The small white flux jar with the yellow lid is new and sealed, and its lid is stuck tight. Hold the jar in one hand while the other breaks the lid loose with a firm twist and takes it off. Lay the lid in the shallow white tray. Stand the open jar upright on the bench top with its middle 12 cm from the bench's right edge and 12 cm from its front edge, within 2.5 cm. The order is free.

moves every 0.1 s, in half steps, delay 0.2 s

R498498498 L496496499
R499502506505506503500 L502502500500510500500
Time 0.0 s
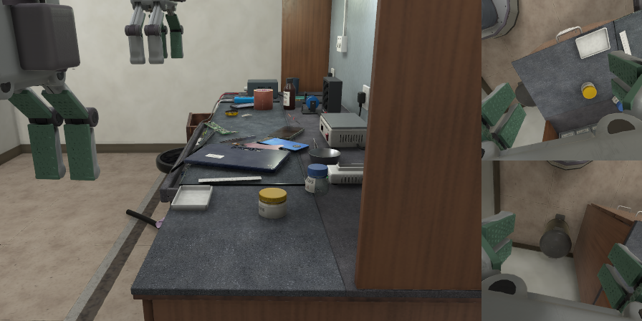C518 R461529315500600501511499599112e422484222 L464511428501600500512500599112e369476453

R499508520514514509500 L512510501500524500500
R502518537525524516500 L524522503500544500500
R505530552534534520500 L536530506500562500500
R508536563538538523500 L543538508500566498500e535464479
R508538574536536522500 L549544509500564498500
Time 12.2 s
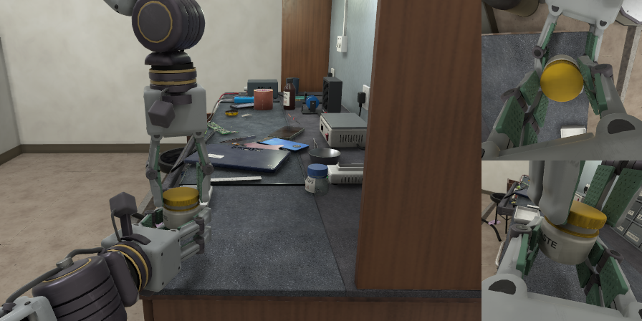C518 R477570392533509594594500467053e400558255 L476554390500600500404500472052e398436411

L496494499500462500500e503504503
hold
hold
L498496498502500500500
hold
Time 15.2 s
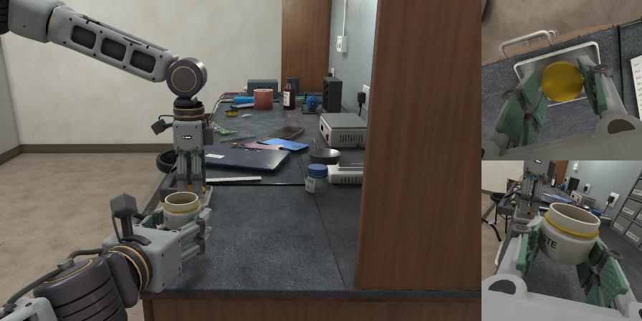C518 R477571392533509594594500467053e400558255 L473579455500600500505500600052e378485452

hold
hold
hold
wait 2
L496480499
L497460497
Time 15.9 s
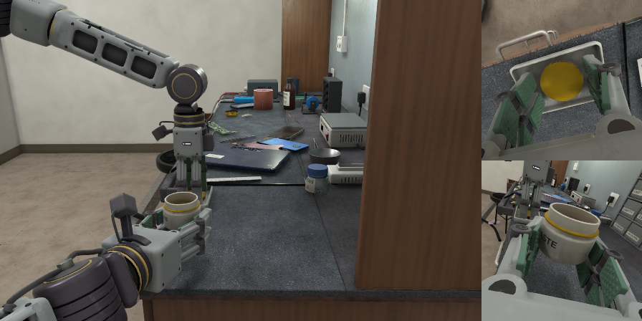C518 R477571392533509594594500467053e400558255 L473582455500600500505500600063e379485452

L497438495
L495424493500500500507
L496414483
L497408469
L498418446
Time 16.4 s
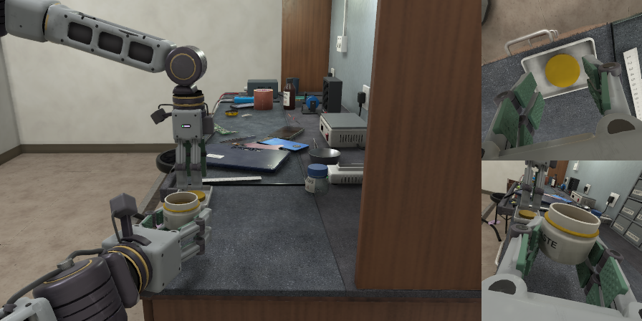C518 R477571392533509594594500467053e400558255 L473571454500600500505500600063e375486453

L498436426500498500500
L500454412
L501468406
L502478400
L502484400
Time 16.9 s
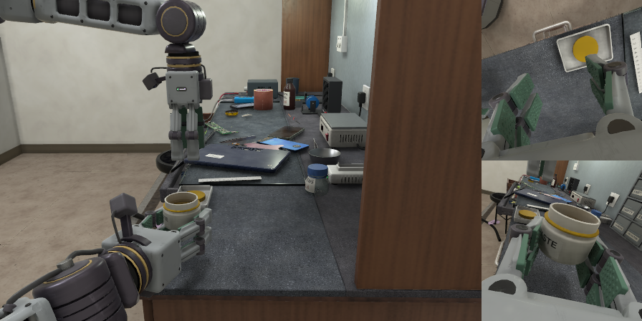C518 R477571392533509594594500467053e400558255 L474552439500600500504500600070e374481452

L502488400
L504490400
L505496398
L504502400
L503510413
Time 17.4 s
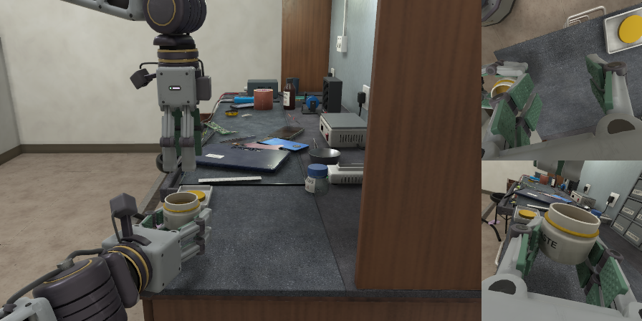C518 R477571392533509594594500467053e400558255 L475548412500600501505499600070e383468446

L501518431
L500522455
L499522475
L498516489
L499510496
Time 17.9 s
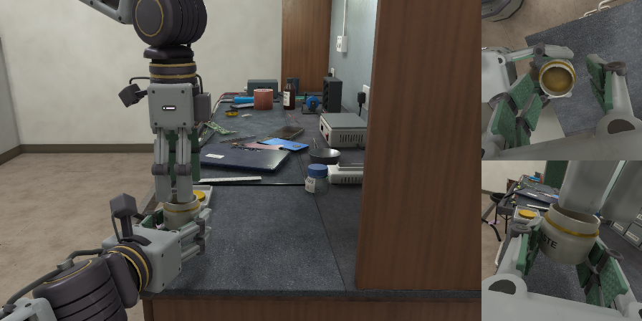C518 R477571392533509594594500467053e400558255 L476553391500600501505499600070e393461438

L498504498
hold
hold
L496496499500500500470
hold
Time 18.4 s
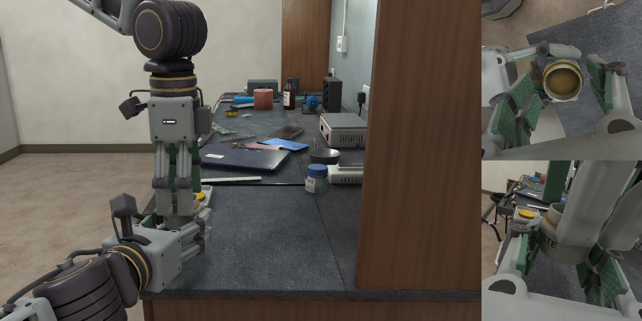C518 R477571392533509594594500467053e400558255 L476556390500600500505500600070e395462437

L498496498
hold
hold
hold
R496494499500498498515
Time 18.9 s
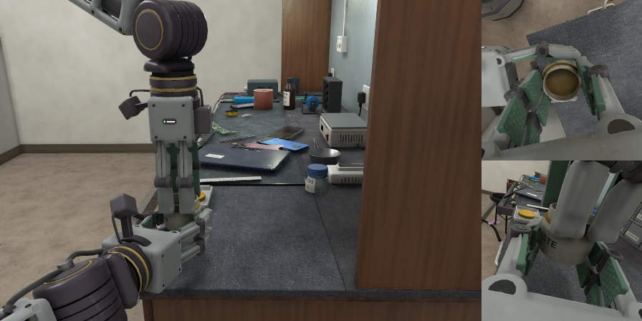C518 R477571392533509594594500467053e400558255 L476556390500600500505500600046e395462437

hold
R496496499500500500500
hold
R497496493500500500540
R493496486500500500540
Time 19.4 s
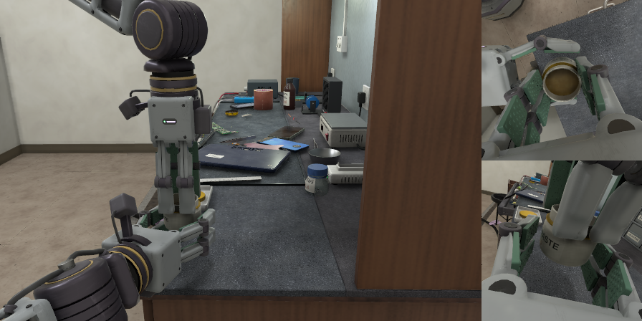C518 R477571392532509594595500467068e399559255 L476556390500600500505500600046e395462437

R489496475500500500536 L501498504
R487496466 L505504513
R486496462 L515512526
R484496462 L522520538
R486496464 L528532549
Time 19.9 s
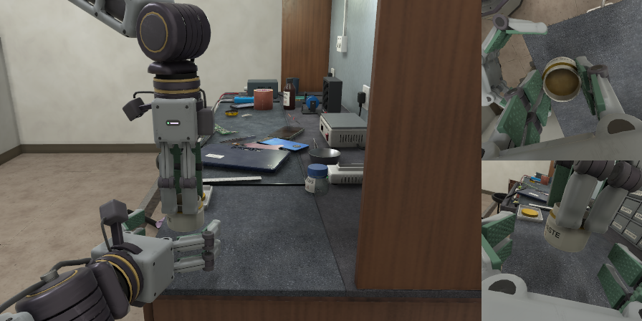C518 R475571386532509594595500467112e400559249 L477557392500600500505500600046e395462437

R486496470 L532546557
R489494477 L530550550
R493494484 L519544533
R494494490 L508534518
L503522507
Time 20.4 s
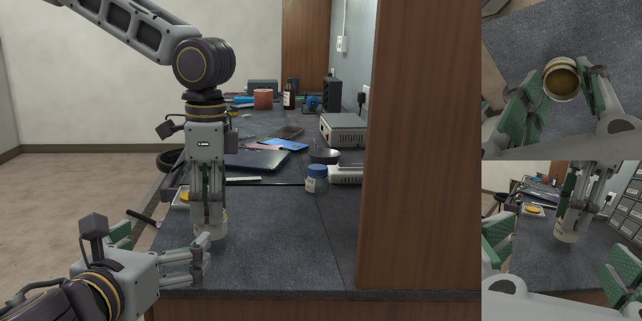C518 R472571378533509594594500467112e400559238 L486569405499600500505500600046e400468437

L500512502
R498496500 L498504500
L498500500500500498518
hold
hold
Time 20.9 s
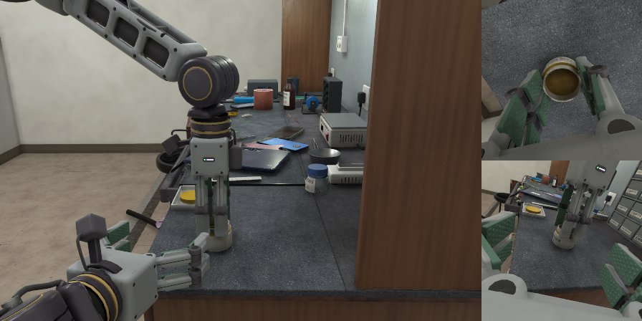C518 R472571378532509594595500468112e400559237 L487575407500600500505500600046e402470436

hold
hold
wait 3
L497478497500500500540
L497458497500500500540
L498436498500500500540
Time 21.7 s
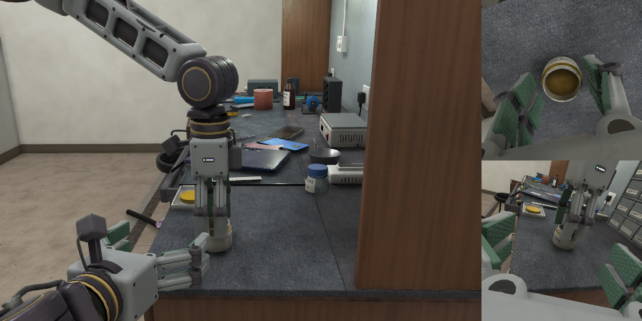C518 R472571378532509594595500467112e400560237 L487575407500600500505500600064e402470436

L498422500500500500528
L498418500e488476497
L498428500
L498442498
L498458498
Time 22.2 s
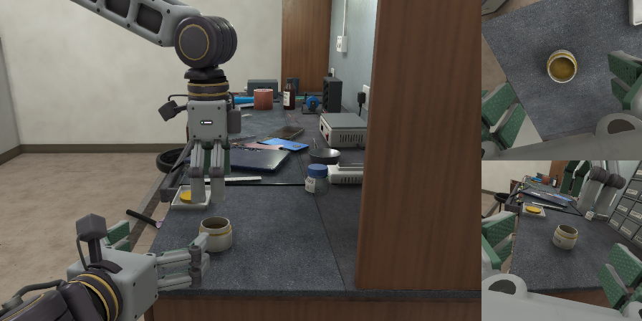C518 R472571378532509594595500468112e400560237 L487559407501600500505500600112e397466438

L498478498
hold
hold
hold
hold
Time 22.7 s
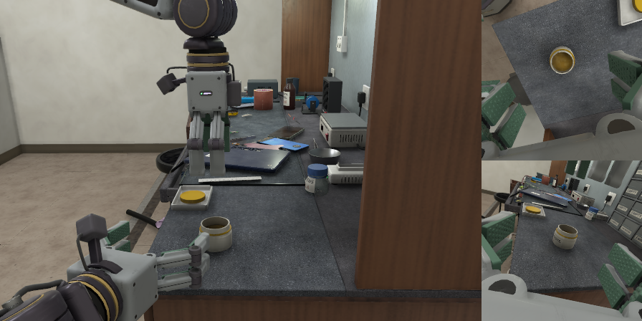C518 R472571378532509594595500468112e400560237 L487550407500600500505500600112e395463438

hold
hold
hold
hold
hold
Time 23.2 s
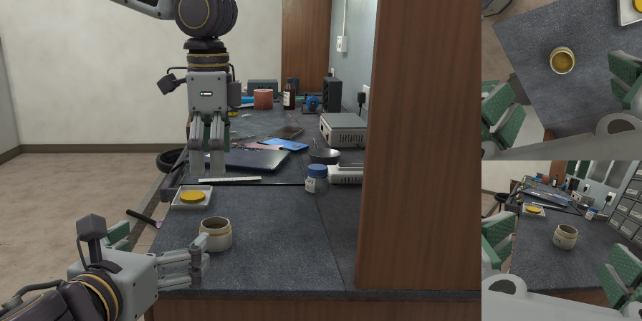C518 R472571378532509594595500468112e400560237 L487550407500600500505500600112e395463438

hold
hold
hold
hold
hold
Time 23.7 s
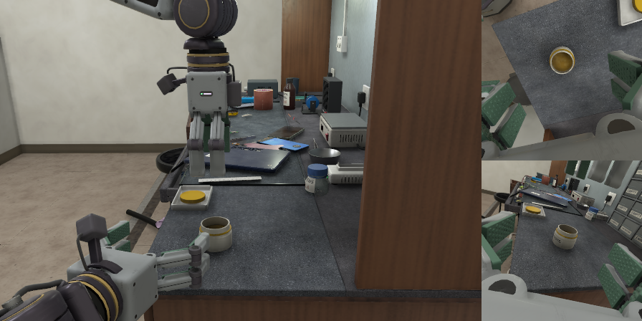C518 R472571378532509594595500468112e400560237 L487550407500600500505500600112e395463438

done
